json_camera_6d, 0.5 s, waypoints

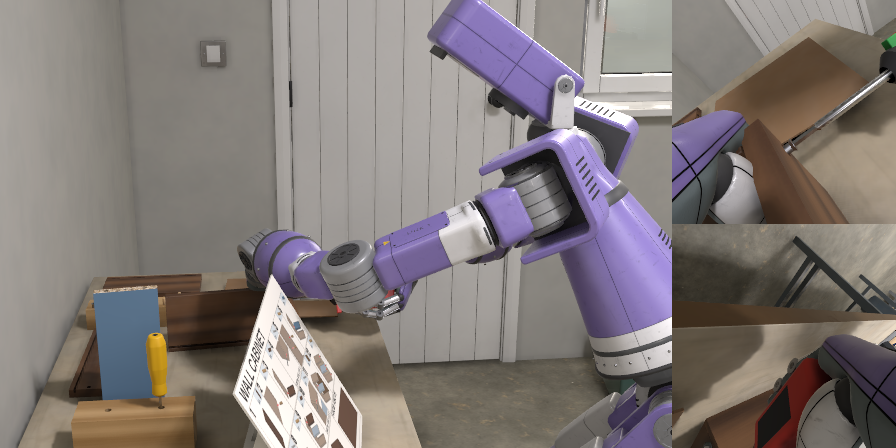R 49 157 1922, -98 11 -14, 18 77 -61, 34, tips 5 22 123, 27 67 125, 6 75 125, -14 65 121. L -131 205 1896, 2 95 30, 8 30 -95, 11, tips 11 -31 124, 20 -57 125, 4 -56 123, -12 -55 121. Base. Camera 791, -1 -96 -29
{"right": {"position": [0.049, 0.157, 1.922], "rotation": [-0.038, 0.628, 0.777, 0.178, 0.770, -0.613], "gripper": 0.034, "thumb": [0.005, 0.022, 0.123], "index": [0.027, 0.067, 0.125], "middle": [0.006, 0.075, 0.125], "ring": [-0.014, 0.065, 0.121]}, "left": {"position": [-0.131, 0.205, 1.896], "rotation": [0.996, -0.046, 0.070, 0.081, 0.301, -0.950], "gripper": 0.011, "thumb": [0.011, -0.031, 0.124], "index": [0.020, -0.057, 0.125], "middle": [0.004, -0.056, 0.123], "ring": [-0.012, -0.055, 0.121]}, "base": [0.000, 0.000, 0.000]}

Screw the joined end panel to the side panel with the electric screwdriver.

{"right": {"position": [0.037, 0.155, 1.920], "rotation": [-0.033, 0.650, 0.759, 0.176, 0.752, -0.636], "gripper": 0.019, "thumb": [0.021, 0.071, 0.099], "index": [0.020, 0.041, 0.114], "middle": [0.005, 0.055, 0.119], "ring": [-0.012, 0.060, 0.120]}, "left": {"position": [-0.122, 0.224, 1.902], "rotation": [0.998, -0.027, 0.063, 0.069, 0.306, -0.949], "gripper": 0.000, "thumb": [0.017, -0.058, 0.114], "index": [0.020, -0.045, 0.120], "middle": [0.004, -0.054, 0.122], "ring": [-0.012, -0.053, 0.120]}, "base": [0.000, 0.000, 0.000]}
